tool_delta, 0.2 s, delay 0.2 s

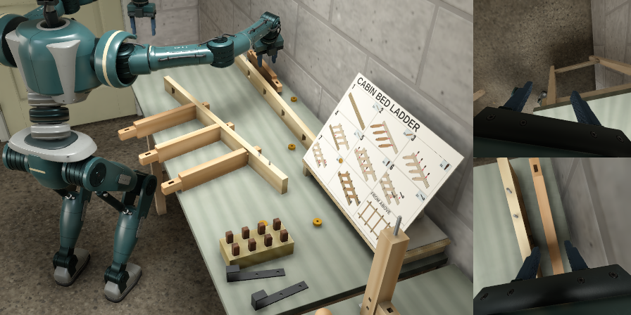R 120 877 1793, 0 93 36, 94 -12 32, 48. L -401 851 2027, -1 100 -4, 99 0 -13, 75. Base. Camera 964, 0 60 80, 100 0 0

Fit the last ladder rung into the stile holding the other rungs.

R518498521
